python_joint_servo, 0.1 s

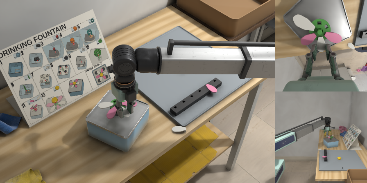R joints 35 96 236 236 0 -95 63, 813 -530 148, 0 0 -100, -99 14 0, 26. Torso joints 596. Base. Camera 1320 125 1109, -45 -52 -72, -76 65 0
arm.servo_j([0.606, 1.667, 0.236, 0.236, -0.002, -1.662, 1.107])
arm.gripper.move(0.026)
torso.move(0.596)
base.move(0.000, 0.000, 0.000)

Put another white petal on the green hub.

arm.servo_j([0.606, 1.667, 0.236, 0.236, -0.001, -1.662, 1.116])
arm.gripper.move(0.041)
